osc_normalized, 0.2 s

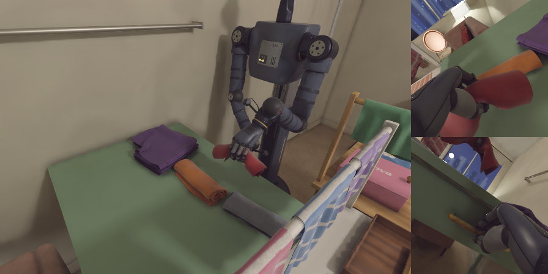R 405 81 707, 74 10 -67, 67 1 74, 0, tips 16 39 123, 22 52 125, 4 49 124, -13 51 121, -28 56 110. L 548 216 947, 7 -14 -99, -100 0 -7, 25, tips 16 -28 125, 21 -68 126, 4 -67 126, -13 -62 121, -28 -64 110. Base. Camera 1091 647 1441, -56 -64 -53, -76 65 3

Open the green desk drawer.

[-0.001, 0.000, -0.004, 0.000, 0.000, 0.000, 1.00, 0.000, 0.000, 0.000, 0.000, 0.000, 0.000, 0.002, 0.006, 0.004, 0.000, 0.000, 0.000, 0.001, -0.008, -0.005, 0.000, 0.000, 0.000, 0.000, 0.000, 0.000, 0.55, 0.000, 0.000, 0.000, 0.000, 0.000, 0.000, 0.000, 0.000, 0.000, 0.000, 0.000, 0.000, 0.000, 0.000, 0.000, 0.000, 0.000, 0.000]
